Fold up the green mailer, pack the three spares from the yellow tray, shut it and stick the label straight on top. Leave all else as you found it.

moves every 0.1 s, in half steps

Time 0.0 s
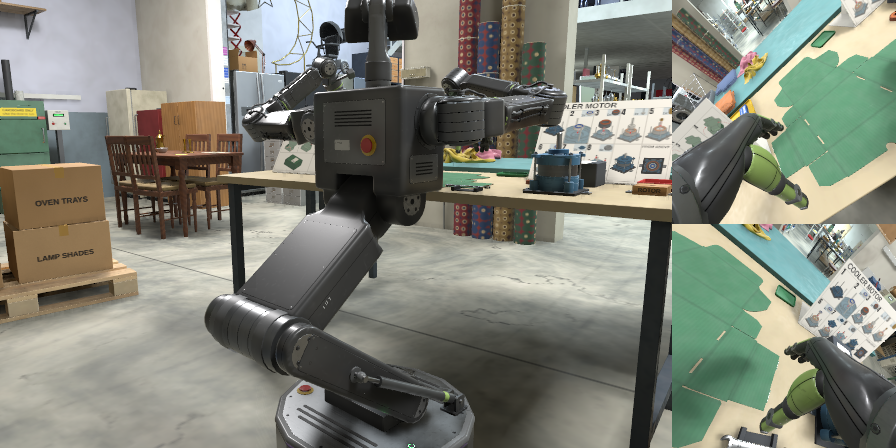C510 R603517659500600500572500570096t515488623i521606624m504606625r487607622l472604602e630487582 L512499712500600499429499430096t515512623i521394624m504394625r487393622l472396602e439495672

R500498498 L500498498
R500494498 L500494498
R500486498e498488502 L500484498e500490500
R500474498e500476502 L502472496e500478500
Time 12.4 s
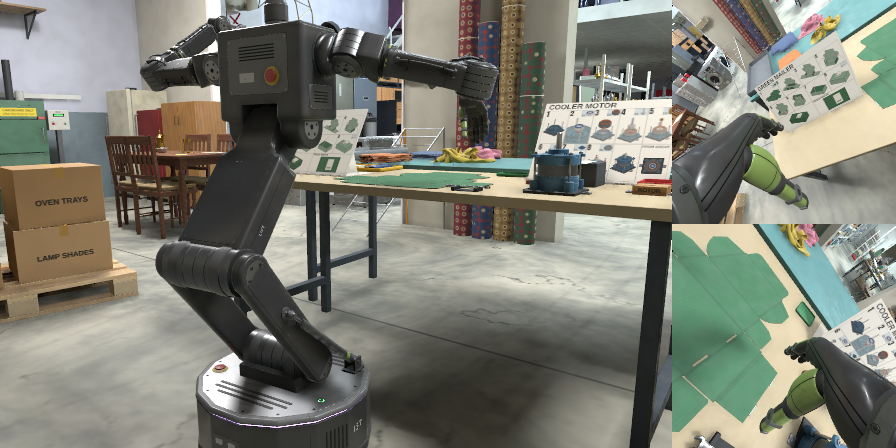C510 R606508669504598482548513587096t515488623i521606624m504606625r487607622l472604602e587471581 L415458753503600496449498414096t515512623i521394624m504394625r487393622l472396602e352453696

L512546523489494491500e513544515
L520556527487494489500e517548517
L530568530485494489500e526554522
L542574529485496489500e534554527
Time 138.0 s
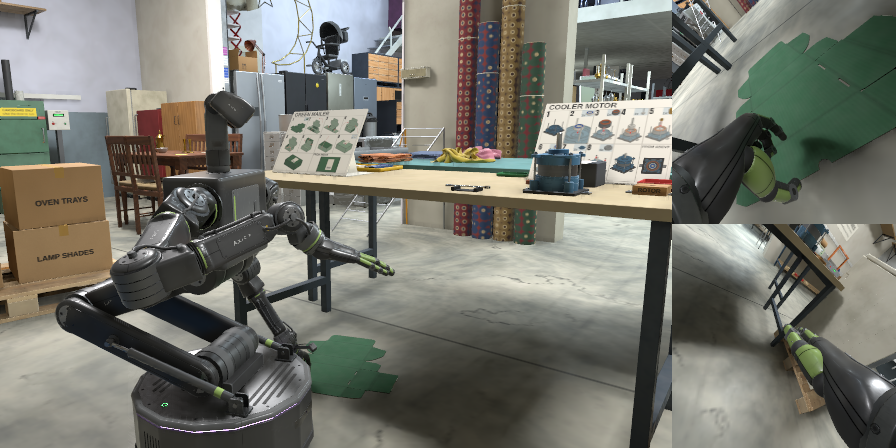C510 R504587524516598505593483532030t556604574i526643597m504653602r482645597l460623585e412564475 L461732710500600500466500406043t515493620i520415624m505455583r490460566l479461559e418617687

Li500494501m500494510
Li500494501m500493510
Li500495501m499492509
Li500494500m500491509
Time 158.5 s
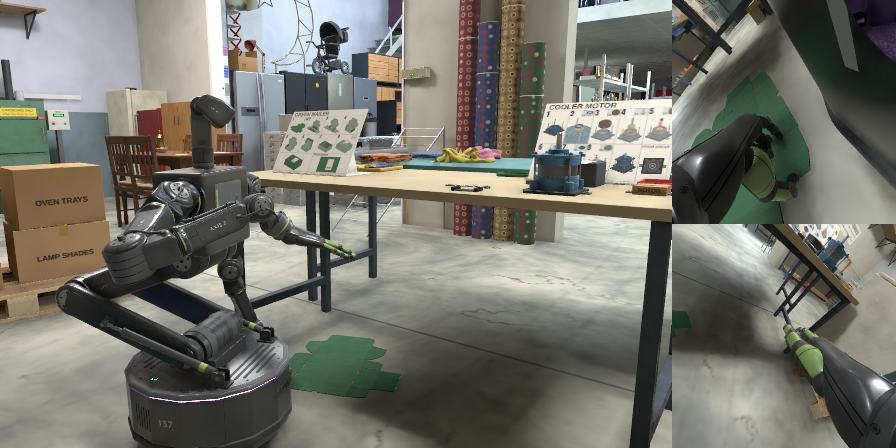C510 R485587561516598506593483532030t556604574i526643597m504653602r482645597l460623585e392564512 L437739720501600500406501535037t515487618i515413620m506456565r490460558l479460553e401622712

hold
L500504498500502506500t501478493m500499499r499499499l500499499
L502502496503500512500
L504500496505500516500
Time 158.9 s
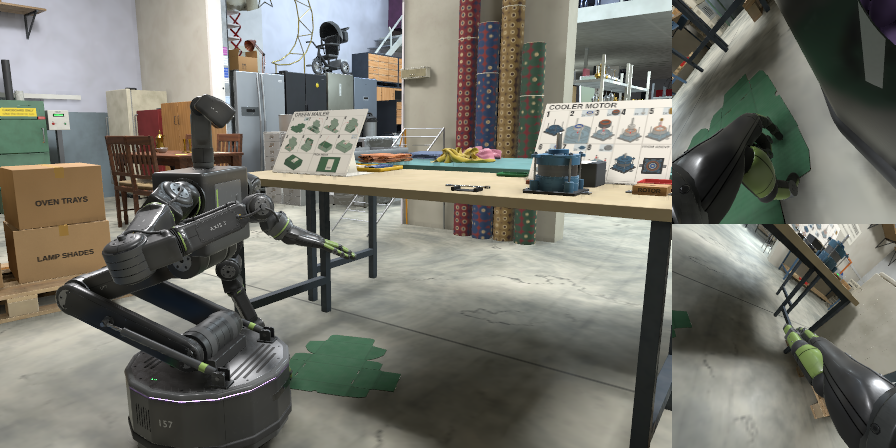C510 R485587561516598506593483532030t556604574i526643597m504653602r482645597l460623585e392564512 L438738720498600501406497535037t516487619i515413620m506455563r490459557l478459552e399621712

L504500494505500518500i503529494r500499499
L506500494506500520500
L505500492506500522500e502484556
L501500492505500516500e508488546
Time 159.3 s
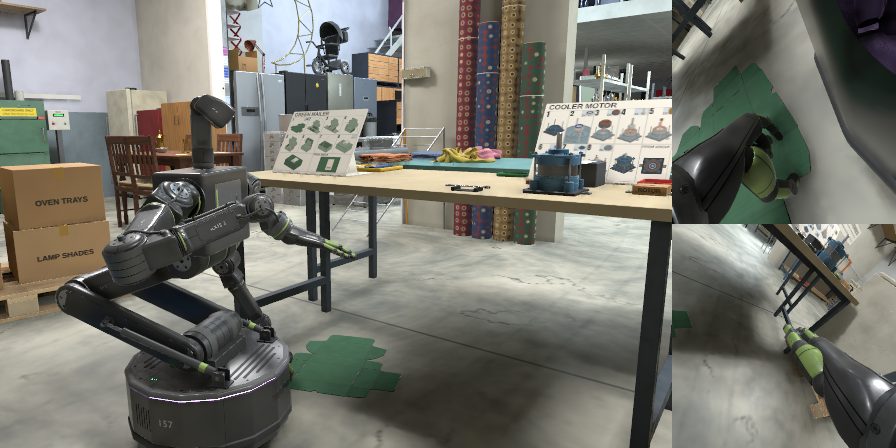C510 R485587561516598506593483532030t556604574i526643597m504653602r482645597l460623585e393564512 L438737720485599505408484535037t516487620i514414620m506455563r490458556l478458551e396618720

Lt500477490r500499499e507496517
hold
L498506496
hold
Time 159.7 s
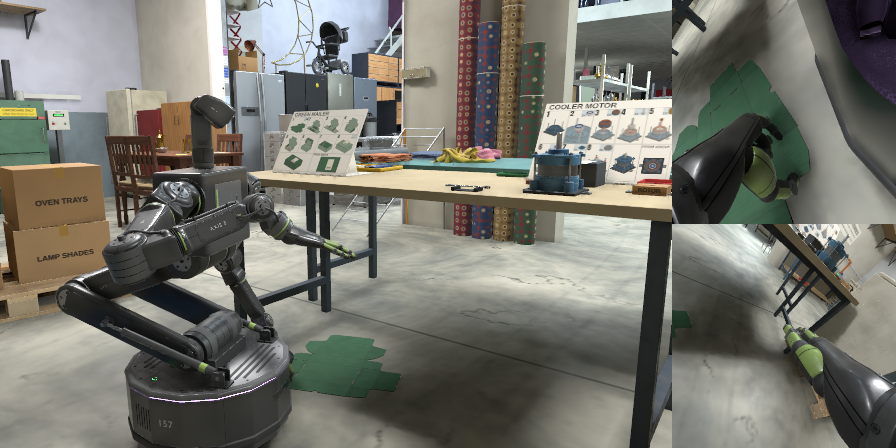C510 R485587561516598506593483532030t556604574i526643597m504653602r482645597l460623585e392564512 L438737720483598506408482534037t516486619i514413620m506455563r490457556l478458551e396617722

hold
L502506494501500508500
L502504494503500512500
L501502492501502512500e527492538
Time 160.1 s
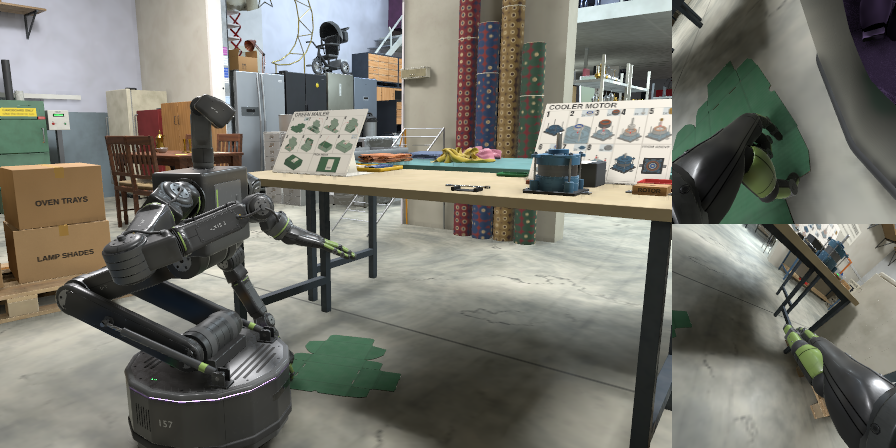C510 R485587561516598506593483532030t556604574i526643597m504653602r482645597l460623585e392564512 L439737720479598507409478534037t515486620i514414620m506455563r490457556l478458551e399616727

L501502488499502510500e513500509
L501502492503500512500t499478491i505530494
L506498500507500517500t500515501i499488499m500501505r500501505l501501504
L508494501510500525500t502507496i499492493m500501511r500503510l501502508
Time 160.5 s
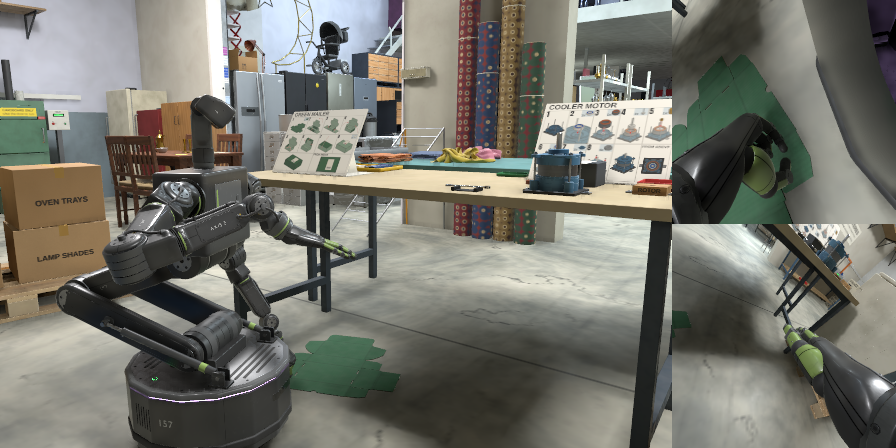C510 R485587561516598505593483532030t556604574i526643597m504653602r482645597l460623585e392564512 L439736718471595509411469534007t515469612i518439615m506456564r490458557l478459552e399617725

L506494504510500521500t501514497i498483493r500502509
Lt499509497l500501504
hold
L500500500500500502500t499503499
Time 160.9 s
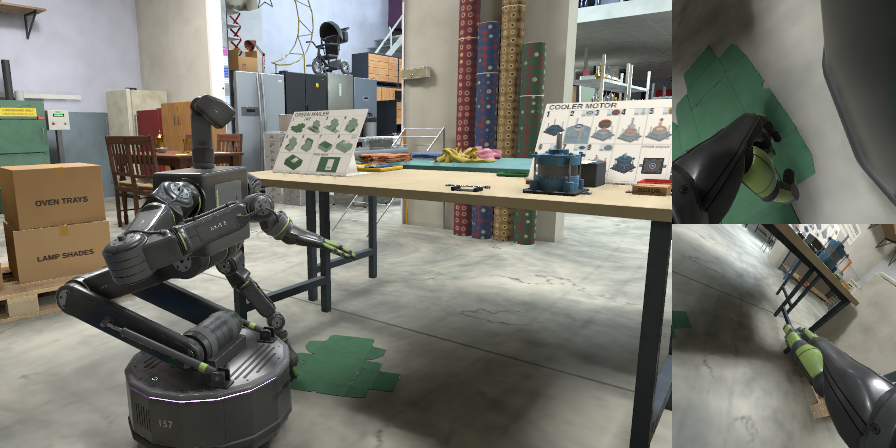C510 R485587561516598505593483532030t556604574i526643597m504653602r482645597l460623585e392564512 L439736719462591513414460532028t516483609i516423608m506456574r490460566l479461559e399619721

hold
hold
Rt501499500i500499501
Rt516486508i499493508m500496504r500499502
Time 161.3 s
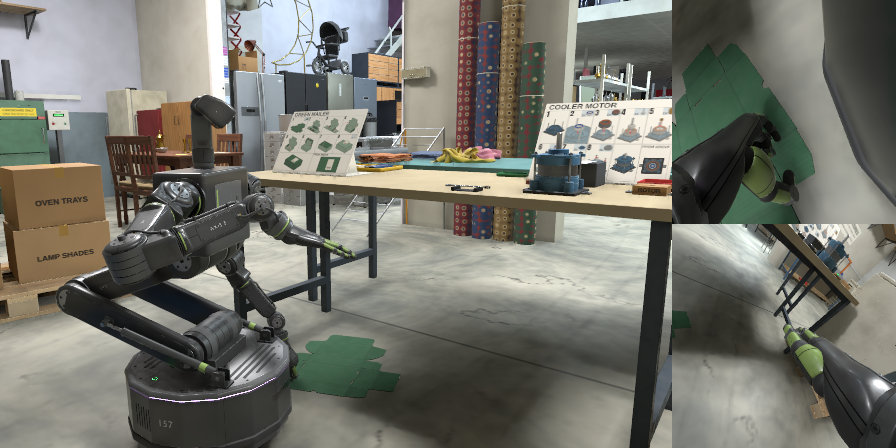C510 R485587561516598505593483532030t557603575i526642598m504653602r482645597l460623585e392564512 L439736719461591513415459532030t515484608i516422608m506456574r490460566l479461559e399619721

Rt523459526i497481518m500485513r502492509l501498502
Rt506430542i496473522m500469520r503478518l505493508
Rt465413542i496473517m500466517r504473518l508489512
Rt444425524i497481510m500470509r503474514l509488511
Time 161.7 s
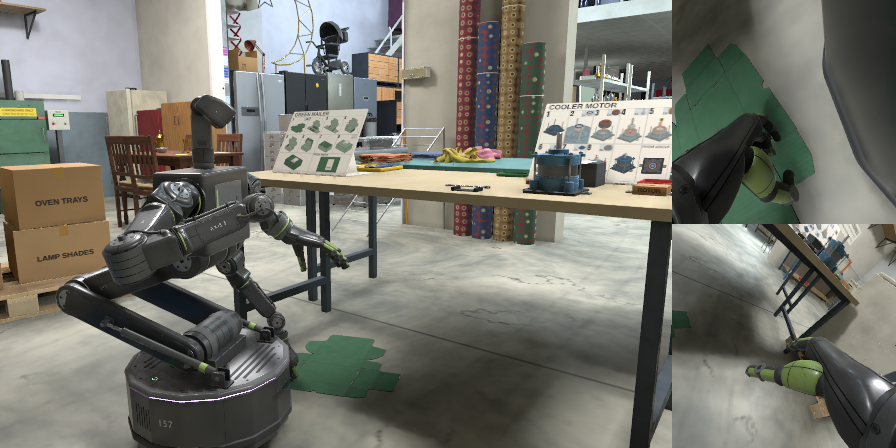C510 R485587561516598505593483532080t554520623i522612621m504618624r486620617l467614595e392564512 L439736719461591513415459532030t515484608i516422608m506456574r490460566l479461559e399619721

Rt455454506r502483507
Rt479478497
Rt490492498l502495504
R498514504500502498500t493497499 L504490496t500505506i499493511
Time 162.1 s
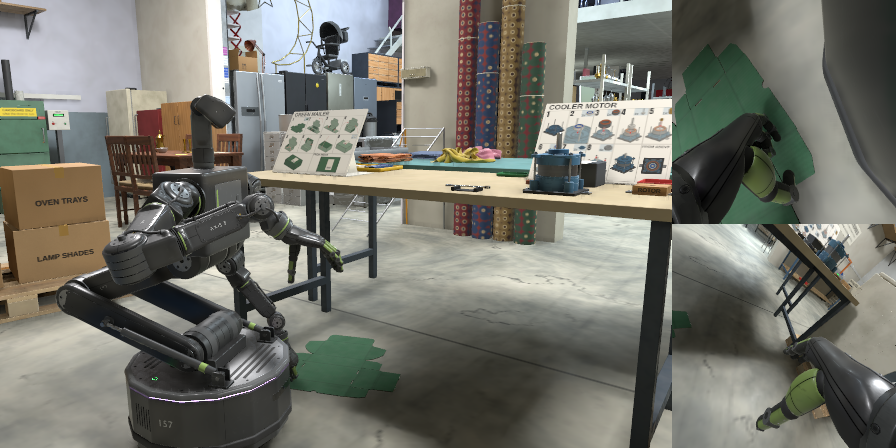C510 R485588561517598505593482532096t519488623i521606624m504606625r487607621l471606601e392564512 L439735719461591513415459532030t515484608i516421608m506456574r490460566l479461559e399619721

R489548511502508494500 L511468487498500496500t500511514i499485518
R479578518501512490500 L524456476497498492500t500516515
R473588520501512486500 L543468463497496488500t500513509e490498495
R474590522501512486500 L556486450495496486500i500497501e513506493
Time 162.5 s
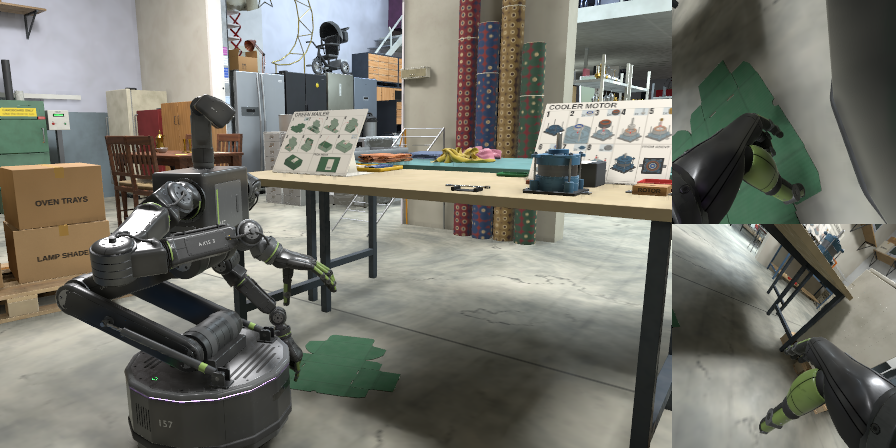C510 R480604565525597505594474524096t515488623i521606624m504606625r487607622l472605602e384565512 L447729712467594510412466531055t515501624i515406626m506456574r490460566l479461559e395618720

R476588524501510488500 L564494445495496484500e521512488
R476588522501510488500 L564494443495494484500e518514477
R474588522501512486500 L564492445495496482500e517516465
R474588522501512486500 L562494445495496482500e519516458
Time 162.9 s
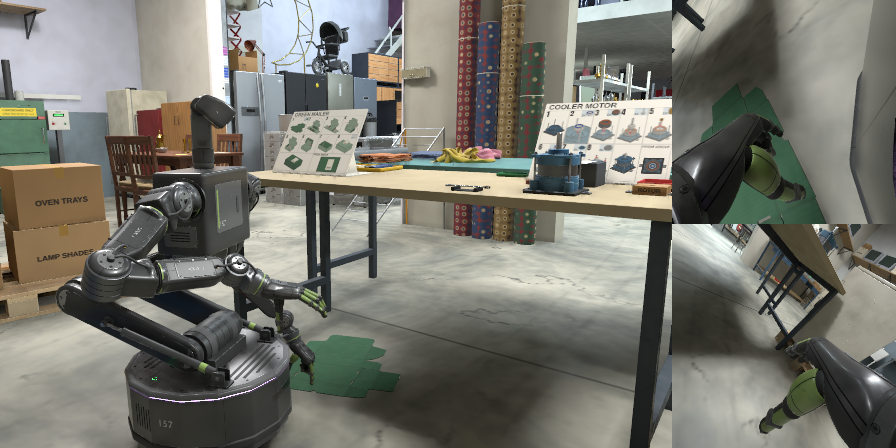C510 R474623570535593504592465515096t515488623i521606624m504606625r487607622l472605602e377574516 L461728700479598506407478530057t515502624i515404626m506456574r490460566l479461559e399621715

R476588522501512488500 L562494445497496482500e521514458
R478588522501512488500 L562494445497496482500e525514458
R478588522501512486500 L562494445495494484500
R475588520501512486500 L562494447495494484500
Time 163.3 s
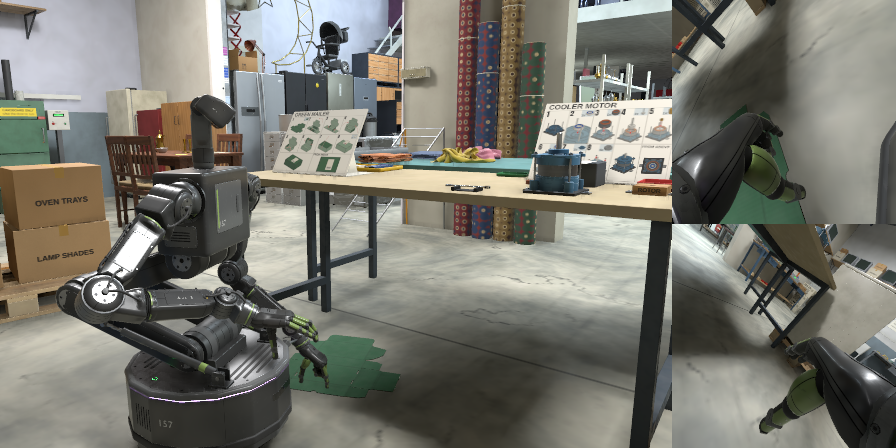C510 R469643575545589502589455506096t515488623i521606624m504606625r487607622l472605602e367591527 L476727688491600502404491526057t516502624i515404626m506456574r490460566l479461559e405624705

R475588520501512486500 L562494447495496482500
R476586522501512488500 L553496454497498484500
R477580520501512488500 L528496474
R481570517499510488500e445554651
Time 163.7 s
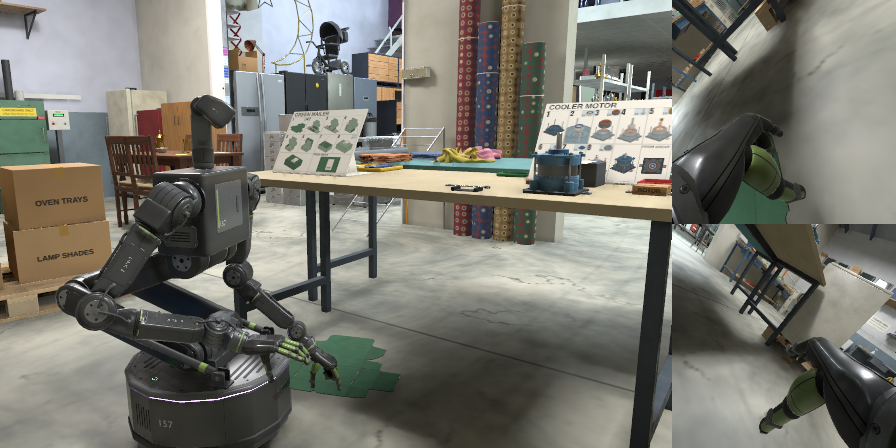C510 R464661579553585499585447498096t515488623i521606624m504606625r487607622l472605602e352607553 L485726680500600500403500525057t516502624i515404626m506456574r490460566l479461559e410625698

R485548511500506494500 L500500500
R494518504
hold
hold
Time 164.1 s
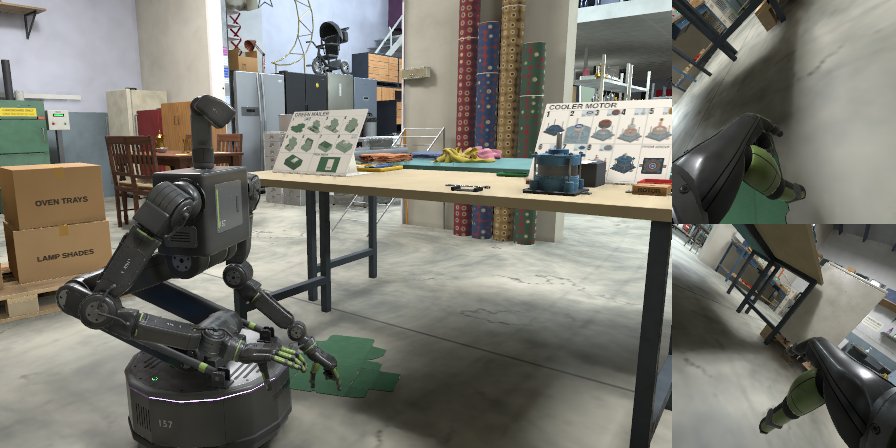C510 R463665580555584498584445497096t515488623i521606624m504606625r487607622l472605602e348611567 L485726680500600500403500525057t516502624i515404626m506456574r490460566l479461559e411625698

hold
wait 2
R504498498
hold
R502500500
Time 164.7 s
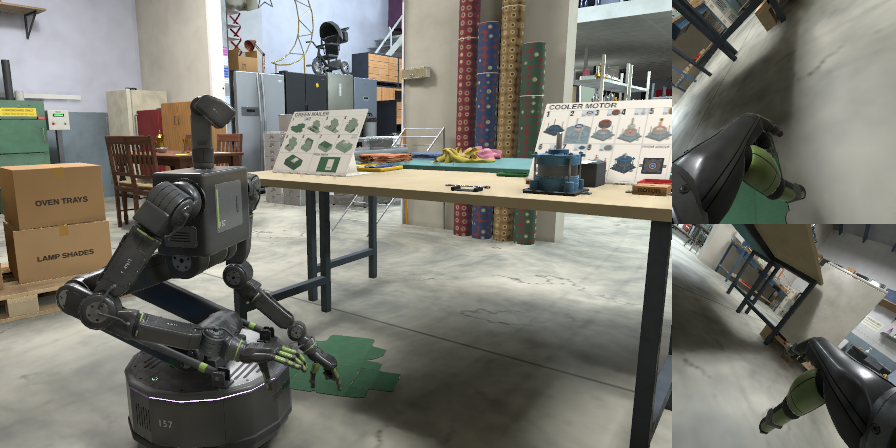C510 R463665580555584498584445497096t515488623i521606624m504606625r487607622l472605602e348611566 L485726680500600500403500525057t516502624i515404626m506456574r490460566l479461559e410625698

hold
hold
B501500501
B502498506
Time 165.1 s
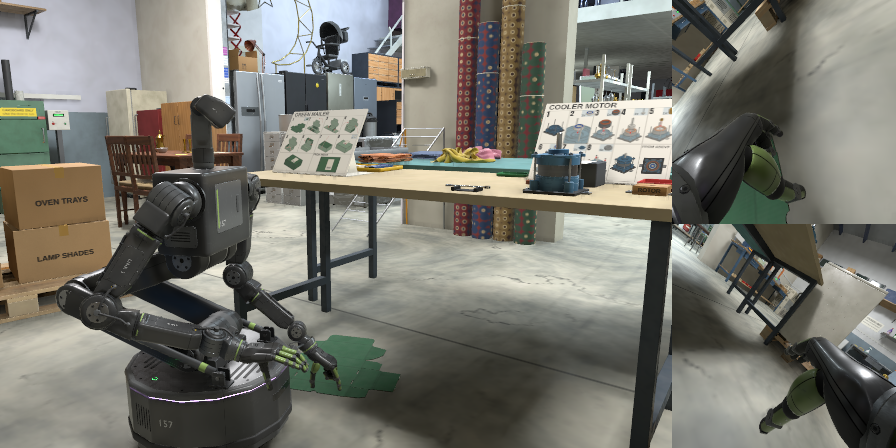C510 R464665580555584498584445497096t515488623i521606624m504606625r487607622l472605602e348611566 L485726680500600500403500525057t516502624i515404626m506456574r490460566l479461559e411625698

B504495513
B507493520
B511491527
B513489534
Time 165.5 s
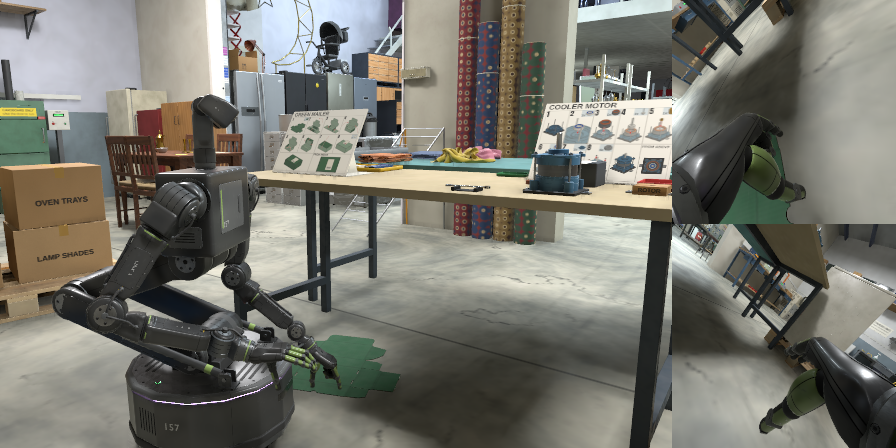C510 R471665581555584502584445503096t515488623i521606624m504606625r487607622l472605602e355611560 L485726682500600500402500518057t516502624i515404626m506456574r490460566l479461559e410625696

B515487540
B518485546
B520483552
B522481558
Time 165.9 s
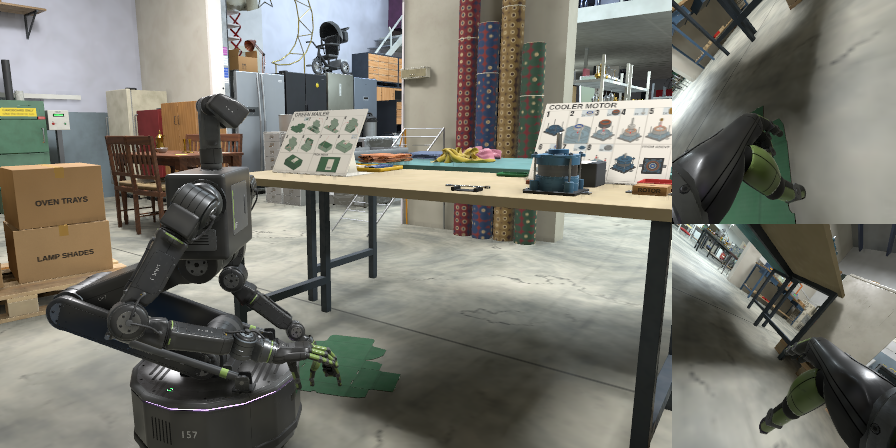C510 R485665584554584510582445515096t515488623i521606624m504606625r487607622l472605602e373611547 L484726686500600500400500504057t516502624i515404626m506456574r490460566l479461559e408625689

B524480562
B526478567
B528477571
B529476574
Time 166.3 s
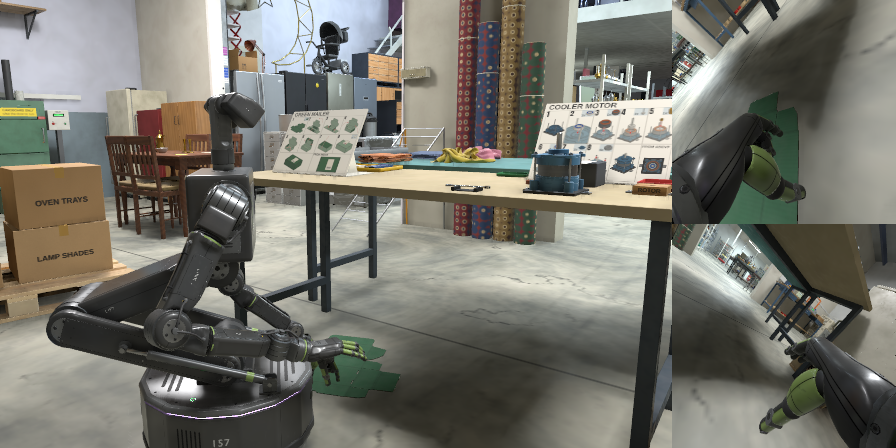C510 R505665591550584521578445532096t515488623i521606624m504606625r487607622l472605602e402611533 L483726692500600500401500483057t516502624i515404626m506456574r490460566l479461559e408625679

B530476577
B531475581
B532474582
B533474583
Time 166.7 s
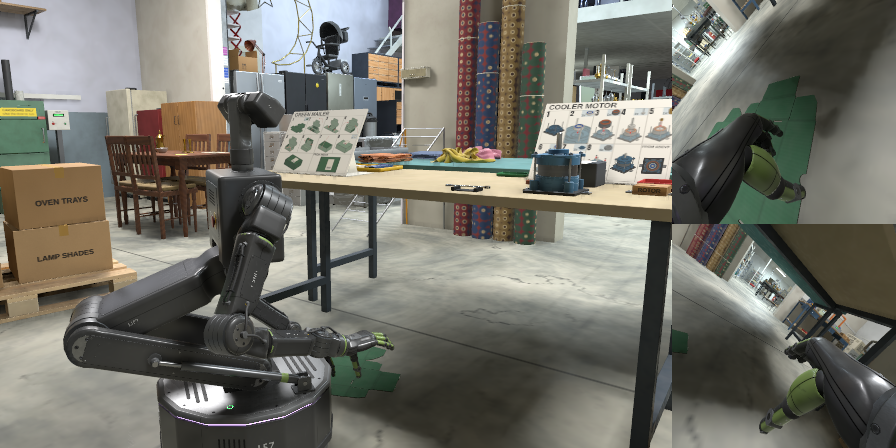C510 R526665606544584533567445550096t515488623i521606624m504606625r487607622l472605602e439611524 L480726698500600500409500459057t516502624i515404626m506456574r490460566l479461559e410625667

B533474583
B533474583
B532474583
B531474582
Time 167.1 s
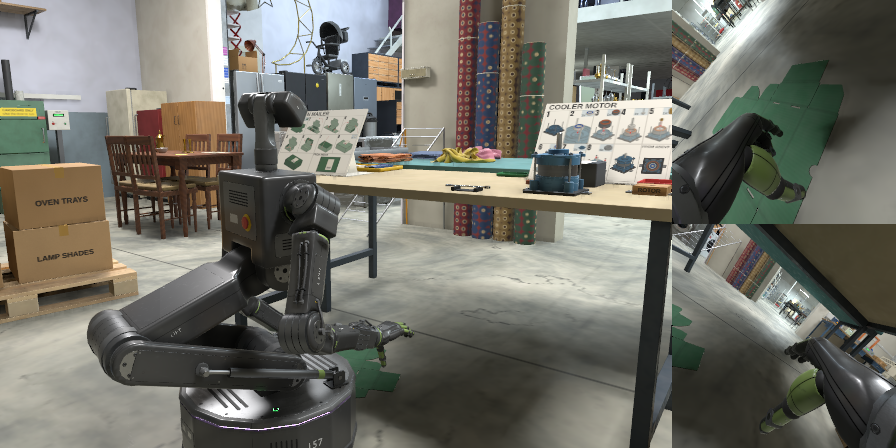C510 R542665626534584543553445565096t515488623i521606624m504606625r487607622l472605602e479611525 L475726703500600500422500437057t516502624i515404626m506456574r490460566l479461559e415625656

B531475580
B530476577
B529477573
B527478570
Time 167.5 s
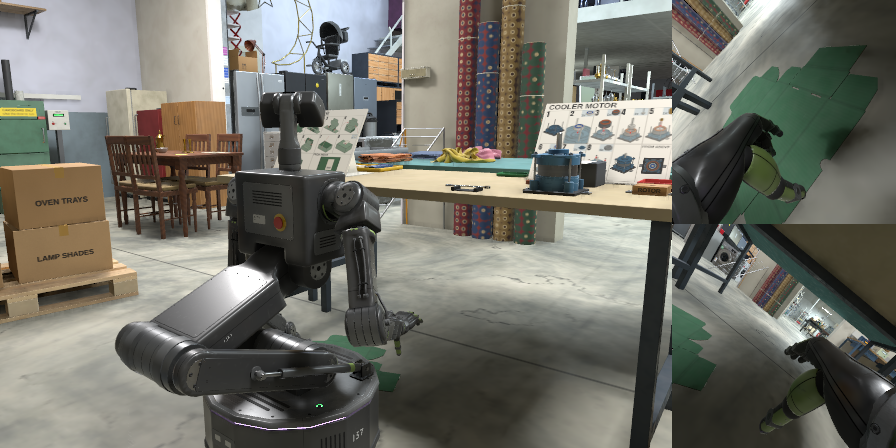C510 R553665647523584549536445576096t515488623i521606624m504606625r487607622l472605602e516611535 L469726707500600500438500421057t516502624i515404626m506456574r490460566l479461559e422625647

B526479566
B524480561
B521481556
B519483551
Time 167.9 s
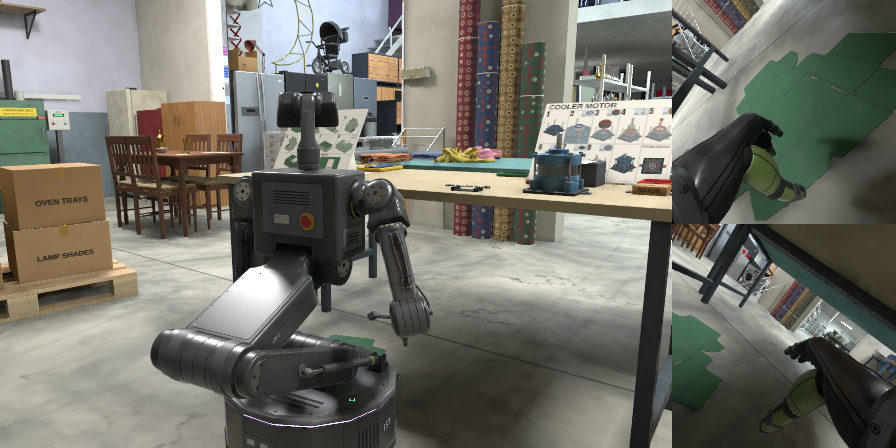C510 R558665665514584553522445581096t515488623i521606624m504606625r487607622l472605602e543611548 L465726708500600500454500411057t516502624i515404626m506456574r490460566l479461559e429625641

B517486545
B515488538
B512489532
B509491526
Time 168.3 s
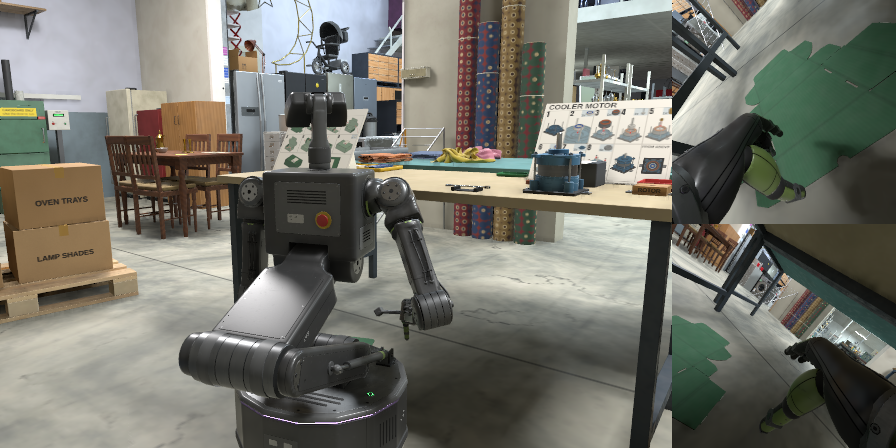C510 R559665676508584554513445583096t515488623i521606624m504606625r487607622l472605602e558611560 L462726709500600500463500407057t516502624i515404626m506456574r490460566l479461559e435625638

B507494519
B505496511
hold
hold
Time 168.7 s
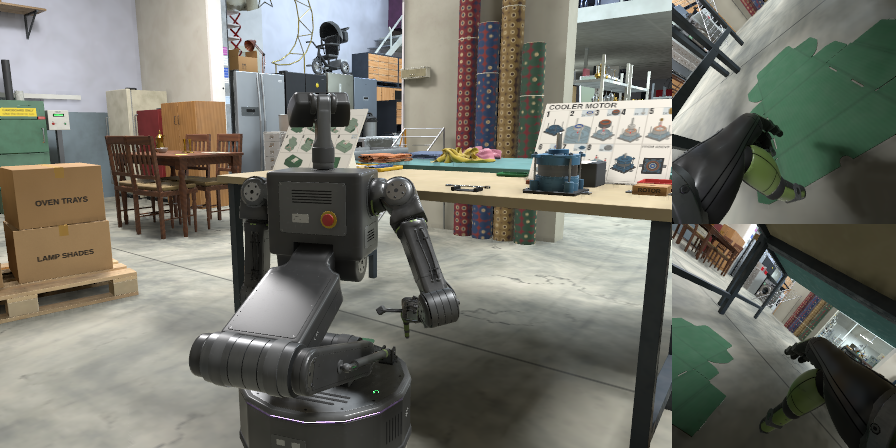C510 R559665680506584554510445583096t515488623i521606624m504606625r487607622l472605602e563611564 L461726709500600500467500406057t516502624i515404626m506456574r490460566l479461559e436625637

hold
hold
hold
B500496500
B501486500
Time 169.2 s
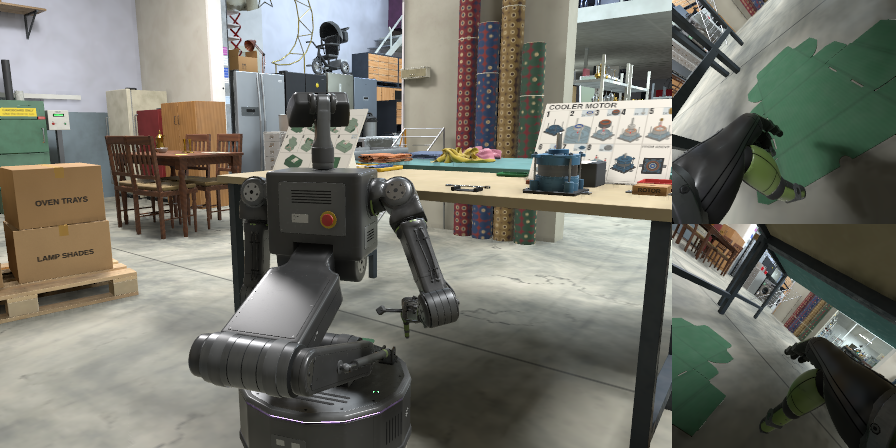C510 R559665679507584554510445583096t515488623i521606624m504606625r487607622l472605602e563611564 L462726709500600500467500406057t516502624i515404626m506456574r490460566l479461559e437625637

B502477500
B501478500
hold
hold
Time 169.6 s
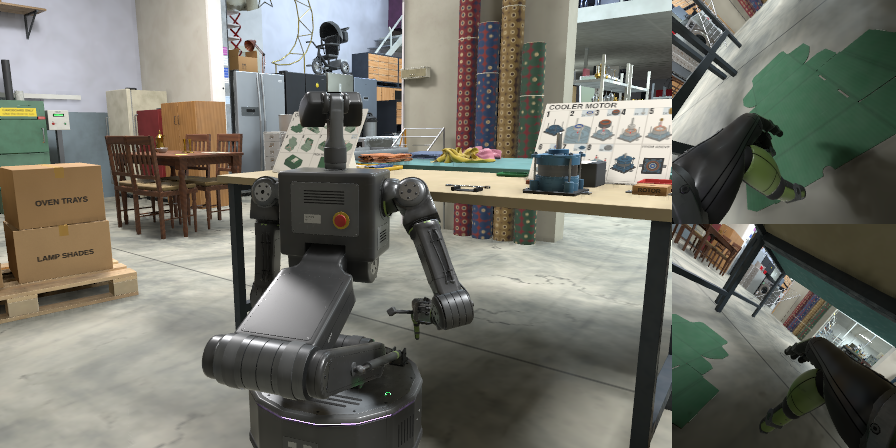C510 R567665677506584554511445583096t515488623i521606624m504606625r487607622l472605602e571611561 L469726707499600500467500406057t516502624i515404626m506456574r490460566l479461559e445625634

hold
hold
hold
hold
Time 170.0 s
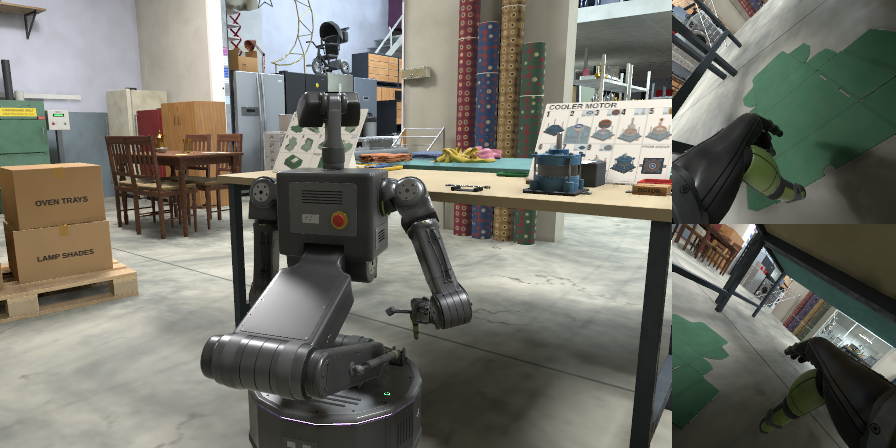C510 R567665677506584554510445583096t515488623i521606624m504606625r487607622l472605602e570611561 L469726707500600500467500406057t516502624i515404626m506456574r490460566l479461559e444625634

Lt499498500
L498506500t499494500i500509496
L496512500500498500500t500494499
L496514500502498500500t500494497i500504499
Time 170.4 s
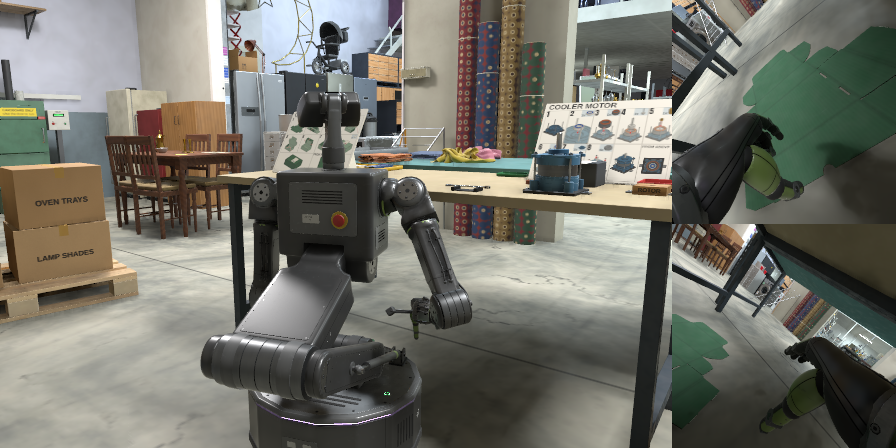C510 R567665677506584554510445583096t515488623i521606624m504606625r487607622l472605602e570611561 L468728707500600500467500406048t515497624i515412623m506456574r490460566l479461559e444626636

L496514498t500496499i500502500
L494514498t500493502i501508500m500500498r500500499l500500499
L494514500500498498500t500501500i500500498m500500501r500500501l500500501
L496514500502498498500t500499500i500501500m500500501r500500501l501500500
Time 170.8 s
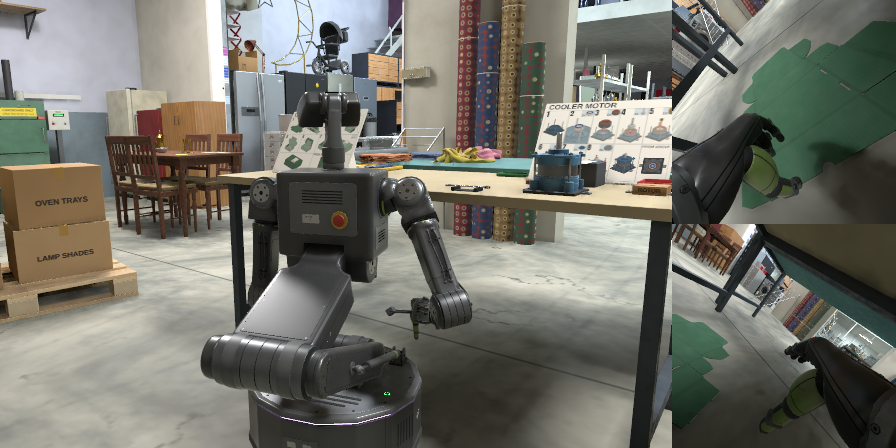C510 R567665677506584554510445583096t515488623i521606624m504606625r487607622l472605602e570611561 L467731707501600501468501405041t515492623i515415622m506456574r490460566l479461560e443626639

L496514498t500494499i500504500m500500498r500500498l500500498
L496514498t500502498i500498499m499500500r500500499l501500500
L496512500500498500500t498503498m500500501r500500501l500500501
hold
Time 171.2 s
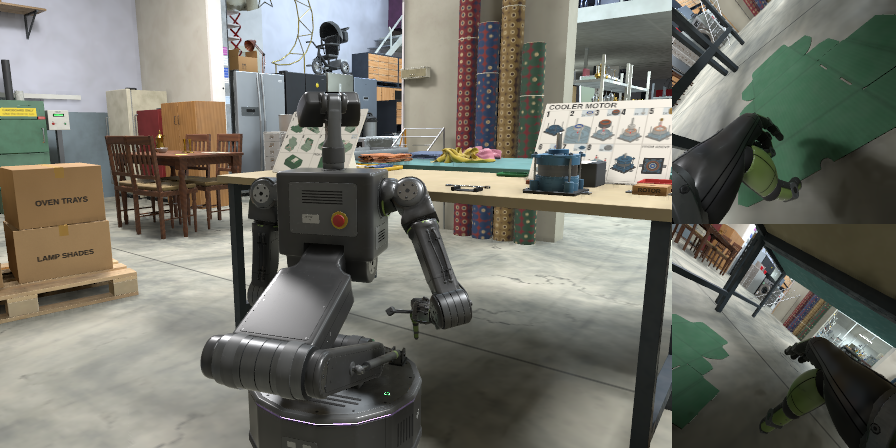C510 R567665677506584554510445583096t515488623i521606624m504606625r487607622l472605602e570611561 L466734706501600502469502405042t515492622i515414622m506456574r490460565l479461559e442626642

L500502500i500498500r500500501
hold
hold
L502506500
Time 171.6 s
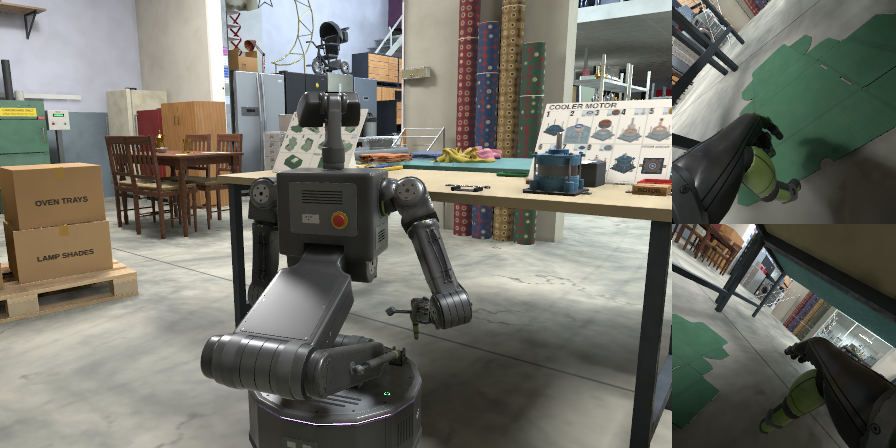C510 R567665677506584554510445583096t515488623i521606624m504606625r487607622l472605602e570611561 L466734706501600502469502405044t513494621i515412622m506456575r490460566l479461560e442626642

L502514500502500500500t501500500
L502516500
L500514498t501501500
L502510500
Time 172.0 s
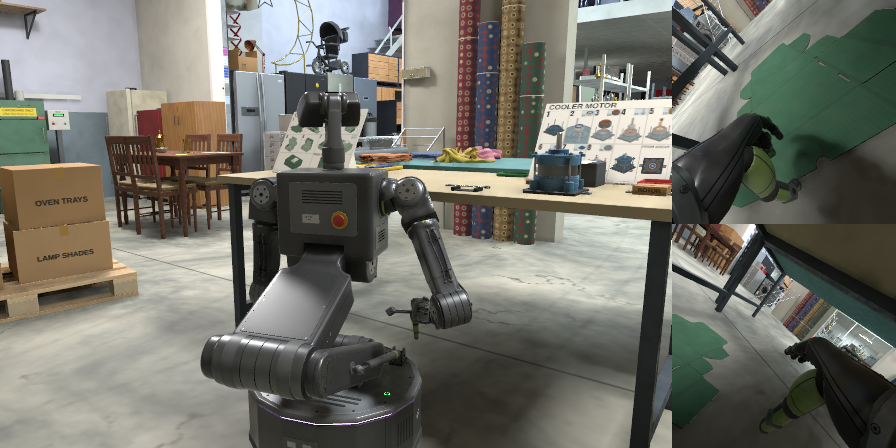C510 R567665677506584554510445583096t515488623i521606624m504606625r487607622l472605602e570611561 L467737706501600503469503405045t514494621i515412622m506456575r490460566l479461560e443626647

L500510500t501501499
L500508502
L500508500
hold
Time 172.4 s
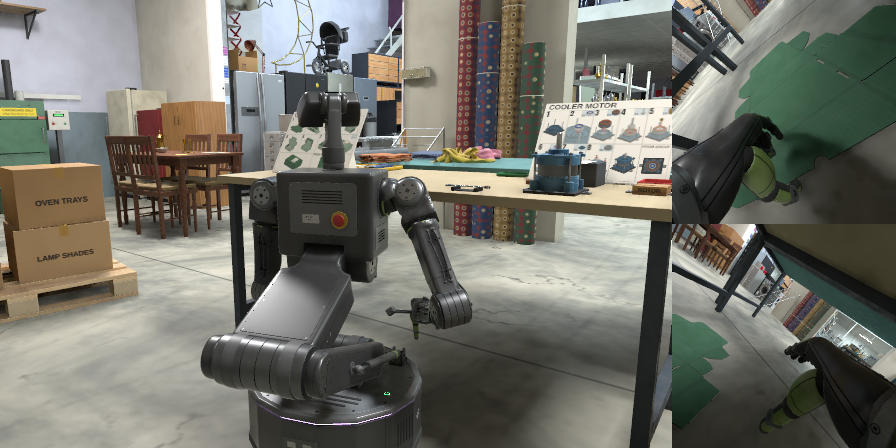C510 R567665677506584554510445583096t515488623i521606624m504606625r487607622l472605602e570611561 L467739706501600503469503405046t515495620i515412622m506456575r490460566l479461560e444626651

Lt498499501
L500502498
Lt498498501
Lt498498500
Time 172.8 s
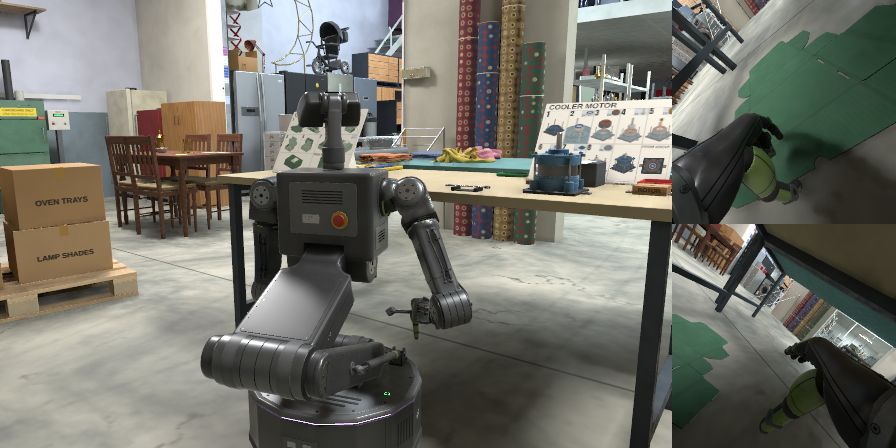C510 R567665677506584554510445583096t515488623i521606624m504606625r487607622l472605602e570611561 L467739706501600502469502405046t515495621i515412622m506456575r490460566l479461560e444626651

L500506498498500500500
L500508498498500500500t497498499
L500508498498500500500
L500510498496500500500
